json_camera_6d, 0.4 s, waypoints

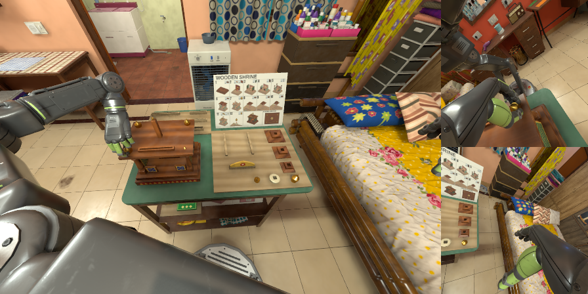R 425 3 305, 0 64 77, 55 -64 54, 96, tips 15 -12 123, 21 106 124, 4 106 125, -13 107 122, -28 104 102. L -351 8 565, -1 65 76, -16 -75 64, 12, tips 18 -33 123, 23 -57 124, 6 -63 125, -10 -43 56, -22 -42 51. Base. Head 18 50. Camera 1418, 0 -64 -77
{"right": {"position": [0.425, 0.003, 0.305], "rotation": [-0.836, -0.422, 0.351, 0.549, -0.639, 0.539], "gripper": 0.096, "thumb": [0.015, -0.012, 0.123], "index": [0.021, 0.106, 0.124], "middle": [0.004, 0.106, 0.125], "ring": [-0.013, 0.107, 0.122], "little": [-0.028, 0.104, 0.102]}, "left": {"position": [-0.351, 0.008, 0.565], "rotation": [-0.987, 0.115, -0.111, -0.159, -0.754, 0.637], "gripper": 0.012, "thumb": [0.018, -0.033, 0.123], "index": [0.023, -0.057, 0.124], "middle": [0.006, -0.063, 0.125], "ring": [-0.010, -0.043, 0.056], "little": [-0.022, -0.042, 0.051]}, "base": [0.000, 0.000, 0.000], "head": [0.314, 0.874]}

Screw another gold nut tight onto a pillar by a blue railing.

{"right": {"position": [0.426, 0.003, 0.305], "rotation": [-0.838, -0.421, 0.347, 0.545, -0.642, 0.539], "gripper": 0.096, "thumb": [0.015, -0.012, 0.123], "index": [0.021, 0.106, 0.124], "middle": [0.004, 0.106, 0.125], "ring": [-0.013, 0.107, 0.122], "little": [-0.028, 0.104, 0.102]}, "left": {"position": [-0.345, 0.007, 0.565], "rotation": [-0.976, -0.171, 0.138, 0.220, -0.747, 0.628], "gripper": 0.001, "thumb": [0.009, -0.046, 0.118], "index": [0.023, -0.056, 0.123], "middle": [0.006, -0.054, 0.121], "ring": [-0.010, -0.043, 0.056], "little": [-0.021, -0.041, 0.052]}, "base": [0.000, 0.000, 0.000], "head": [0.314, 0.873]}
